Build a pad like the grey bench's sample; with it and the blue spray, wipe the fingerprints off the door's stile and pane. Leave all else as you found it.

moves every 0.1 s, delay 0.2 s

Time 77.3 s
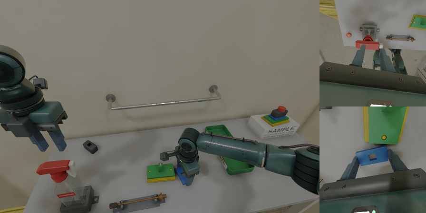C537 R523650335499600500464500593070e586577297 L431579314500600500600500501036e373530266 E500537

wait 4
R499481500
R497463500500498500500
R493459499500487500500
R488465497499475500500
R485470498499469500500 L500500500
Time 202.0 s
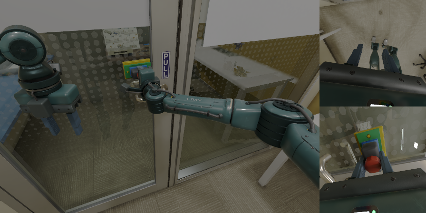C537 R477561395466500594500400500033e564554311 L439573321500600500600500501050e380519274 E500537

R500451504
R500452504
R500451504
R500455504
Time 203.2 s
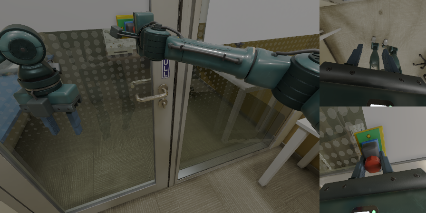C537 R478524394465500594500400500033e565531311 L439573321500600500600500501050e380519274 E500537

R530518459495502501500e536505491
R534528464487505501500e531502490
R538537468479509501500
R542542470475510502500
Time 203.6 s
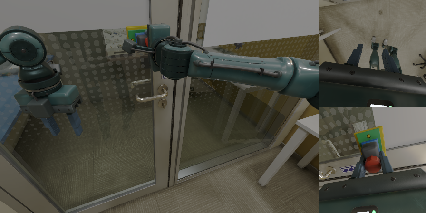C537 R490531377467505594501400506033e580533308 L439573321500600500600500501050e380520274 E500537

R542544470473510502500
R542544470473510501500
R543544469474511501500e525503486
R542544468474511502500
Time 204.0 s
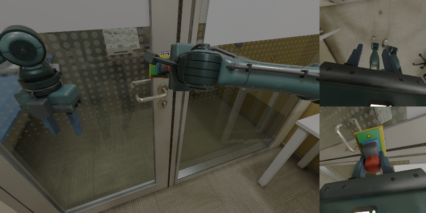C537 R508549364480540589506409542033e592534304 L439573321500600500600500501050e380519274 E500537

R542544467474510502500
R543544466473510501500
R542543466473510501500
R541542466474511501500
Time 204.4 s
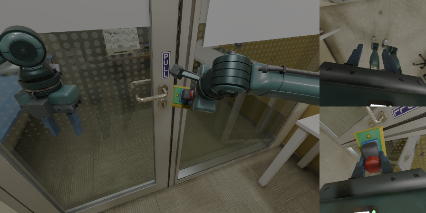C537 R527568351491571570516432571033e603537297 L439573321500600500600500501050e380519274 E500537

R541542465474511501500
R541541465474510501500
R541540465474510502500e519509476
R540539465474510502500e519507475
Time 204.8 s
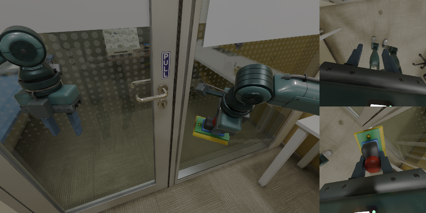C537 R545586336499593538529464589033e613542288 L439573321500600500600500501050e380519274 E500537

R537535468476510501500
R522521480485506500500
R507507493
hold
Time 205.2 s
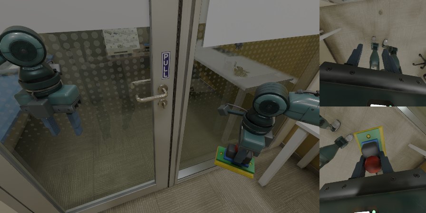C537 R561603323500600502543498590033e621546278 L439573321500600500600500501050e380519274 E500537

R499499500500500500500
hold
hold
B500501502
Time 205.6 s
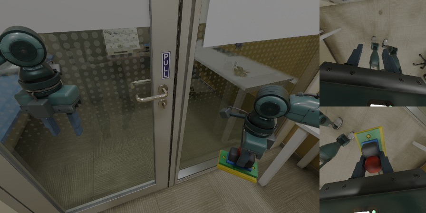C537 R562603322500600500543500590033e622547277 L439573321500600500600500501050e380520274 E500537

B501503506
B502506513
B503510520
B503513527
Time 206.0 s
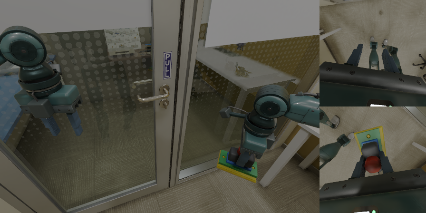C537 R561603322500600500543500590033e622547276 L439573321500600500600500501050e380519275 E500537

B504516533
R500499500 B505519539
B505522545
B505524550
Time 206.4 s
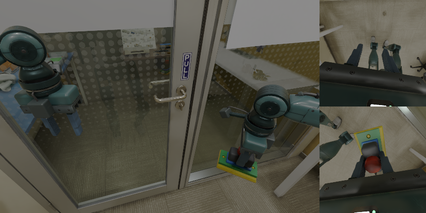C537 R561603322500600500543500590033e624547275 L439573321500600500600500501050e381519276 E500537

B506527555
B507529560
B507532565
B507534569
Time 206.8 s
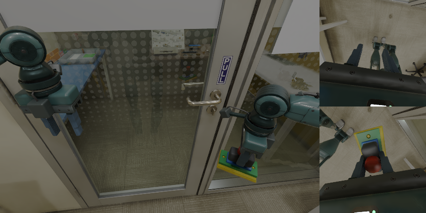C537 R561603322500600500543500590033e625547273 L439573321500600500600500501050e382519276 E500537

B507535572
B508536575
B508537577
B508539580
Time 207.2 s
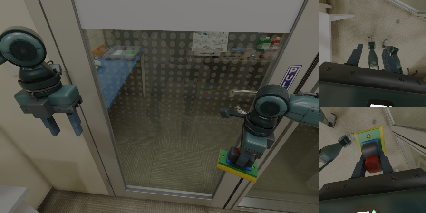C537 R562603322500600500543500590033e625547273 L439573321500600500600500501050e383519277 E500537

B508540581
B508539580
B508539580
B508539580
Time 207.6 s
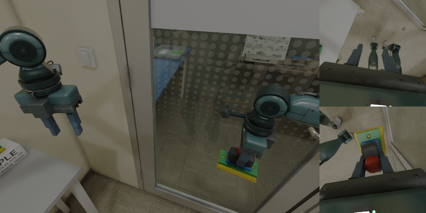C537 R562603322500600500543500590033e626547272 L439573321500600500600500501050e384519277 E500537

B508539580
B508538578
B507536575
B507535573
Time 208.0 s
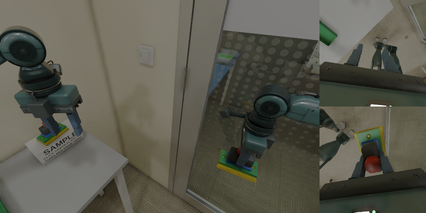C537 R562603322500600500543500590033e626547272 L439573321500600500600500501050e383519277 E500537

B507533568
B507532564
B507529560
B506527556
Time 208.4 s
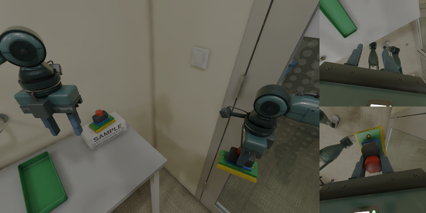C537 R562603322500600500543500590033e625547273 L439573321500600500600500501050e383520276 E500537

B506525552
B505522545
B505519540
B504516533
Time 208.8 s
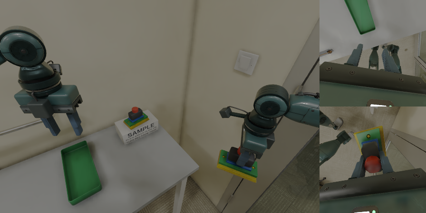C537 R562603322500600500543500590033e624547274 L439573321500600500600500501050e382520276 E500537

B503513527
B503510520
B502506514
B501503507
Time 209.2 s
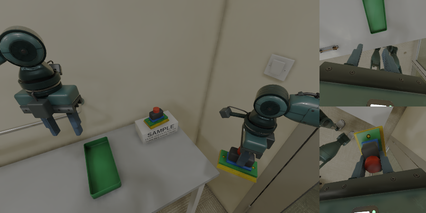C537 R562603322500600500543500590033e623547276 L439573321500600500600500501050e381520275 E500537

hold
hold
hold
hold
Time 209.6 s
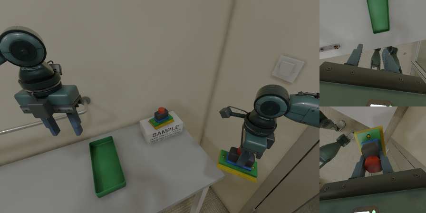C537 R562603322500600500543500590033e622547277 L439573321500600500600500501050e380520274 E500537

R496501500
R477508503
R457515505500499500500
R448519506500498500500
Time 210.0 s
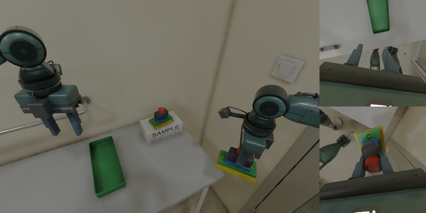C537 R560604322500600500544500590033e622547277 L439573321500600500600500501050e380519274 E500537

R447519507500498500500
R447519507e460510534
R446519506500499500500
R447518506501498500500
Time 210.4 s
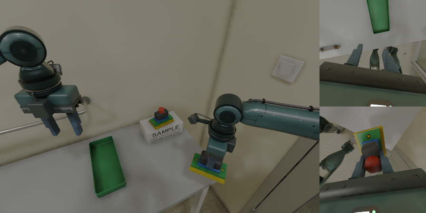C537 R537612325500600500541500591033e608553292 L439573321500600500600500501050e380519274 E500537

R447519506
R448519506500499500500
R449519506500498500500
R452520506
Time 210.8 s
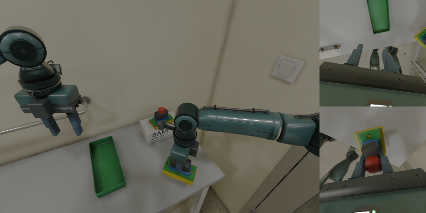C537 R514621327500600500540500592033e588558304 L439573321500600500600500501050e380519274 E500537

R459522505501499501500
R474526503e473511501
R490529502
R499526501
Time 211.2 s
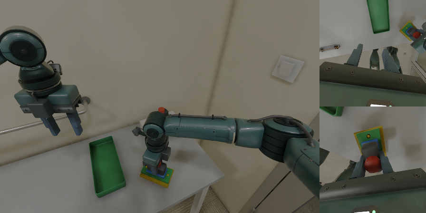C537 R494631329500600500538500593033e568564308 L439573321500600500600500501050e380519274 E500537

R501519500
R500510500
hold
hold
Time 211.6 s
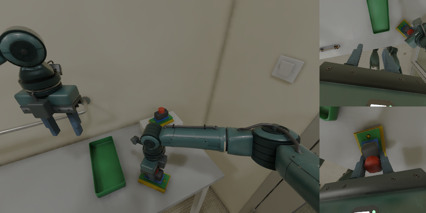C537 R493640329500600500538500593033e563569307 L439573321500600500600500501050e380519274 E500537

hold
R501502500500500500526
hold
hold
hold
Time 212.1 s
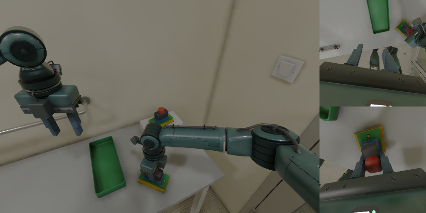C537 R493641330500600500538501593037e563570307 L439573321500600500600500501050e380520274 E500537

hold
hold
R500489500
R499471500
